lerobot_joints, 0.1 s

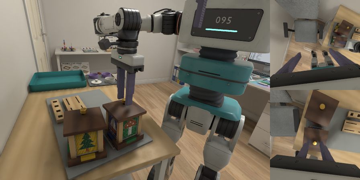R joints 78 52 -78 117 -95 96 83, 403 -217 178, 0 0 -100, -33 -94 0, 44. L joints 132 16 -103 79 -51 98 -119, 437 60 442, 0 0 -100, 0 -100 0, 128. Torso joints 401. Base. Camera 785 76 428, -76 -50 -40, -57 82 7
{"right_j1.pos": 78.3, "right_j2.pos": 52.3, "right_j3.pos": -77.8, "right_j4.pos": 116.7, "right_j5.pos": -95.0, "right_j6.pos": 96.0, "right_j7.pos": 82.6, "right_grip.pos": 34, "left_j1.pos": 132.1, "left_j2.pos": 16.3, "left_j3.pos": -102.9, "left_j4.pos": 78.6, "left_j5.pos": -50.7, "left_j6.pos": 98.2, "left_j7.pos": -119.3, "left_grip.pos": 100, "t1.pos": 401.0, "forward.pos": 0.0, "left.pos": 0.0, "turn_left.pos": 0.0}

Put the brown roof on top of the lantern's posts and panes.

{"right_j1.pos": 81.4, "right_j2.pos": 53.9, "right_j3.pos": -75.1, "right_j4.pos": 120.7, "right_j5.pos": -90.3, "right_j6.pos": 99.6, "right_j7.pos": 85.4, "right_grip.pos": 54, "left_j1.pos": 132.1, "left_j2.pos": 16.3, "left_j3.pos": -102.9, "left_j4.pos": 78.8, "left_j5.pos": -50.7, "left_j6.pos": 98.2, "left_j7.pos": -119.2, "left_grip.pos": 100, "t1.pos": 401.1, "forward.pos": 0.0, "left.pos": 0.0, "turn_left.pos": 0.0}
